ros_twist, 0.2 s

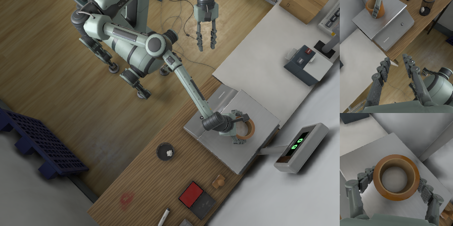R 860 -88 134, 50 45 -74, 67 -75 -1, 100. L 515 56 243, 48 -34 -81, -58 -81 0, 38. Camera 716 -399 1082, -14 16 -98, 74 67 0

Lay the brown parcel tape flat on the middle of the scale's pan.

right_twist: {linear: {x: -0.002, y: 0.003, z: -0.032}, angular: {x: 0.00, y: 0.00, z: 0.00}}
right_gripper: {position: 0.091}
left_twist: {linear: {x: 0.000, y: 0.000, z: 0.000}, angular: {x: 0.00, y: 0.00, z: 0.00}}
left_gripper: {position: 0.038}
